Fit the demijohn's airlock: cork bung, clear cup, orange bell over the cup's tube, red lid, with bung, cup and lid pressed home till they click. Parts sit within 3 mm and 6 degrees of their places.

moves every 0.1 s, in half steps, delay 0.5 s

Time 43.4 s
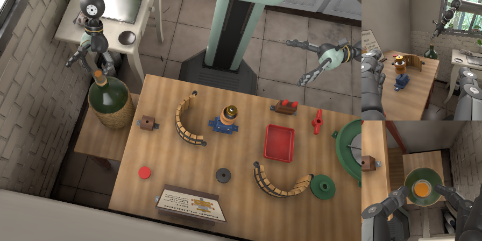C570 R428728381489587452403500523043t500469645i523600631m500529647r477599632e429669489 L604702378402508484484503599126t500576645i523426647m500426647r477426647e702715461

R516478474t500491500m500509500
R526488453t500489500i500504496m500511500
R536500432498500500500t500491500i500504496
R545510418i500504496e494472416
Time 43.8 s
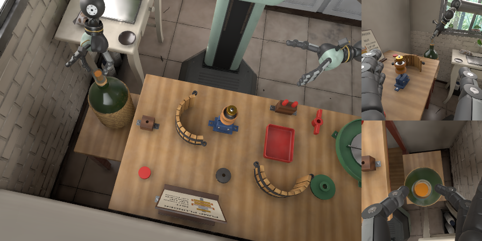C570 R428728381489587452403500523043t500469645i523599633m500530647r477602630e429669489 L604702378402508484484503599126t500576645i523426647m500426647r477426647e702715461

R548514411498500502500e499466406
R546518413498500502500
R546520413496498500500
R547524415496498500500
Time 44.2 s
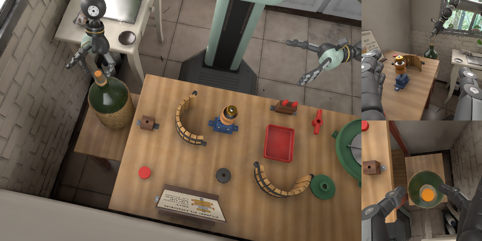C570 R432724374489587451403500523062t500460645i523599632m500540647r477602629e427666478 L604702378402508484484503599126t500576645i523426647m500426647r477426647e702715461

R547526415494500501500
R547528415494498501500
R547532415494498501500
R545534418494498503500i500504496
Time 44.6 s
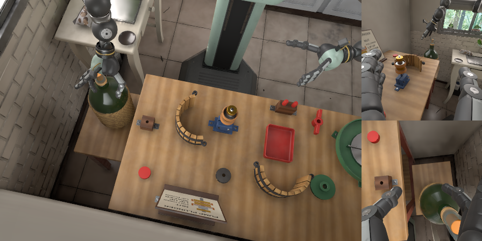C570 R442728354488586451403500523069t500456645i523599632m500542647r477602629e428660457 L604702378402508484484503599126t500576645i523426647m500426647r477426647e702714461

R545536422494498503500e537510422
R543538422492498501500e539514424
R543540422492496501500e543518426
R543546422492496503500i500504496
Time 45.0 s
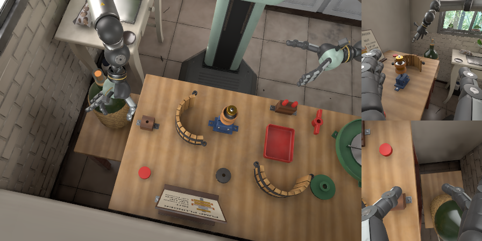C570 R451734337489585448402500522069t500456645i523599632m500543647r477602629e432659442 L604702378402508484484503599126t500576645i523426647m500426647r477426647e702714461

R541550426492498503500
R540552430494498501500
R533552441496498500500i500504496
R526550455
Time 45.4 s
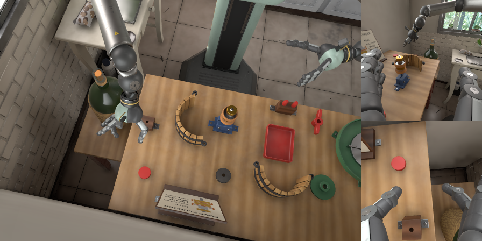C570 R462743316489582444402501520069t500456645i523599633m500543647r477602629e443663420 L605702378402508484484503599126t500576645i523426647m500426647r477426647e702714461

R516544476496500500500
R505538493i500504496
R498532502
R500526502
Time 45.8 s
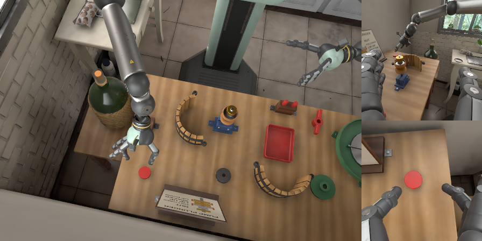C570 R471754299489580441402500518069t500456645i523598633m500543647r477602629e454670407 L605702378402508484484503599126t500576645i523426647m500426647r477426647e702714461

R500516502
Ri500504496
hold
hold
